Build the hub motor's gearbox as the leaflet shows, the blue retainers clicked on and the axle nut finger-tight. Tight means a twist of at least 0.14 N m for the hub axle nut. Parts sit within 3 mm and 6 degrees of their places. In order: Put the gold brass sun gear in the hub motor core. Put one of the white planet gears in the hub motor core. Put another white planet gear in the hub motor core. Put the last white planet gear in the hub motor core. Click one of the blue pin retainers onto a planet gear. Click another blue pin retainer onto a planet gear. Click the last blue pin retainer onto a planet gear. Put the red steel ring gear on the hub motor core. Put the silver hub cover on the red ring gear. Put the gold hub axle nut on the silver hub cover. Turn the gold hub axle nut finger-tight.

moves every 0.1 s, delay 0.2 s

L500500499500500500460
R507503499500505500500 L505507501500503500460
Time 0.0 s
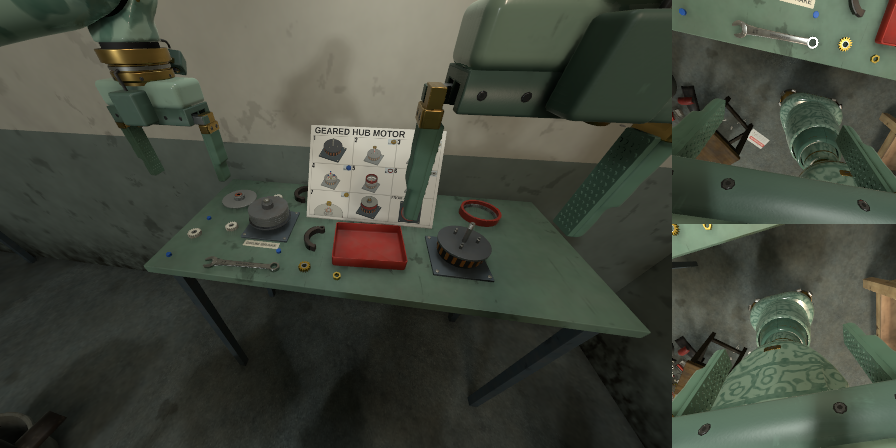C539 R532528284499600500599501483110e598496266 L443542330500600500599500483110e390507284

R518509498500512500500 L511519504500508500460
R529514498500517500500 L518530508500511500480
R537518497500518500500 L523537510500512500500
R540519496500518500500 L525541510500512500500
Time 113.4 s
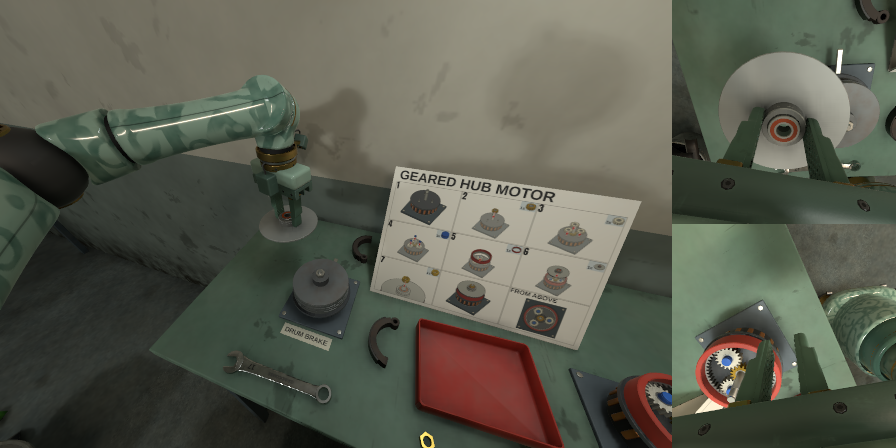C539 R625585235500600500444500417021e621550165 L476576343500600500582500443039e413529307

B486485469
B482480459
B478476449
B474473442
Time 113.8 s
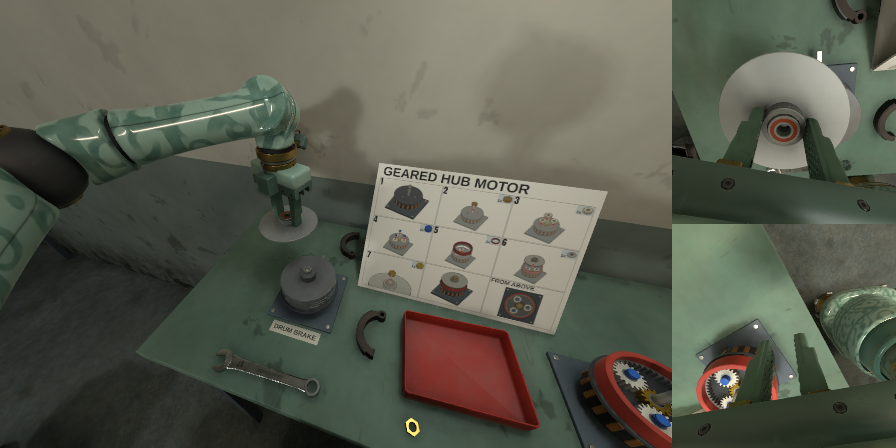C539 R625585235500600500444500417021e621550162 L476576343500600500582500443039e416529307

B471470435
B468467430
B467466426
B466465424
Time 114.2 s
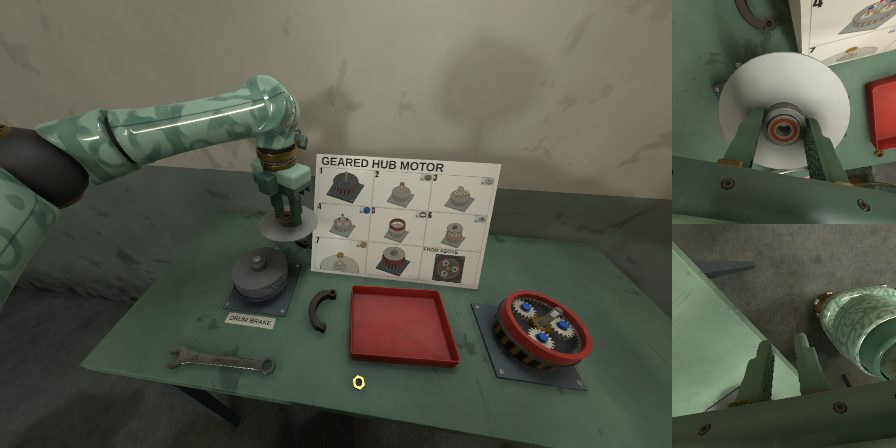C539 R625585235500600500444500417021e621550160 L476576343500600500582500443039e418529307

B466465424
B466466426
B467467428
B469469432
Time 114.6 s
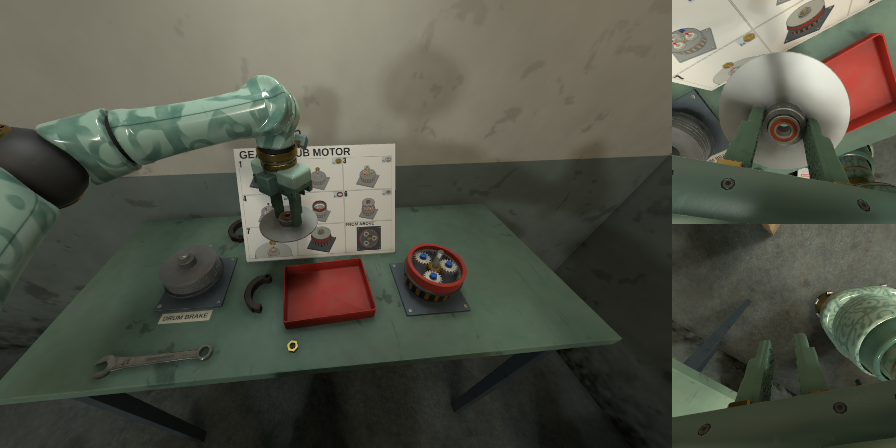C539 R625585235500600500444500417021e621550160 L476576343500600500582500443039e417529307

B473472439
B476475446
B480478454
B484483464
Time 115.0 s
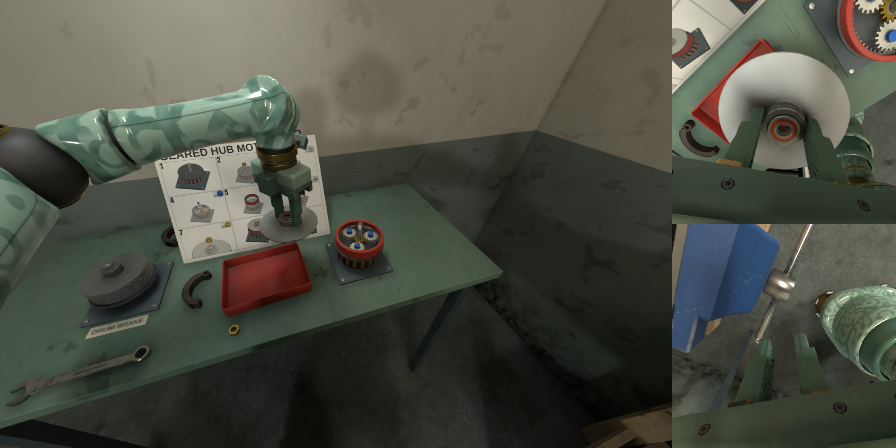C539 R625585235500600500444500417021e620550162 L476576343500600500582500443039e416529307

B489488475
B494493485
hold
hold
